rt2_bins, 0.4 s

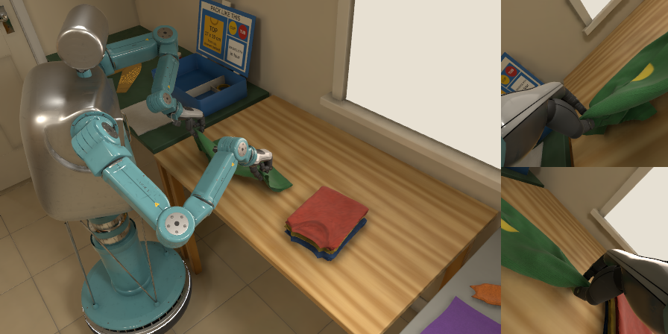R 538 -242 94, 7 2 -100, 93 37 7, 0, tips 16 38 124, 17 57 125, 7 45 63. L 405 85 96, 5 2 -100, -93 -36 -6, 0, tips 16 -39 123, 17 -55 124, 7 -45 63. Base. Camera 196 -1210 989, 23 73 -64, 93 -35 -7

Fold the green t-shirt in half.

0 135 128 163 129 127 129 255 128 128 128 128 128 128 128 128 128 136 129 162 130 122 128 255 128 128 128 128 128 128 128 128 128 128 128 128
